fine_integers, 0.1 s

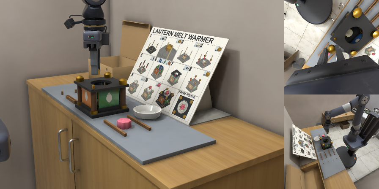R 430 -105 174, 0 -1 -100, 59 81 -1, 26. Base. Camera -37 -1075 414, 53 80 -29, 84 -55 1
43037,-10494,17432,9772,29828,-128,2601,0,0,0

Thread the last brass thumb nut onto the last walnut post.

43156,-8434,17402,8488,30320,-18,1446,5,-1,1
